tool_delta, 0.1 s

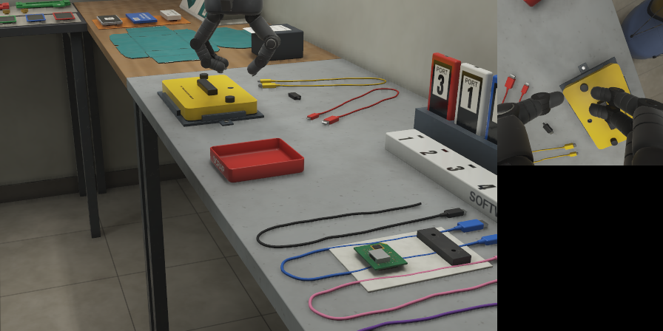R -30 329 1316, -1 100 -1, -98 -1 22, 41, tips 0 -38 164, 15 26 160, -15 26 160. Base. Camera 1278, 0 37 93, 100 1 0

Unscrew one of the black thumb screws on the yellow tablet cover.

R500500516500500499489t500507495i500496500m500496500 B500500500
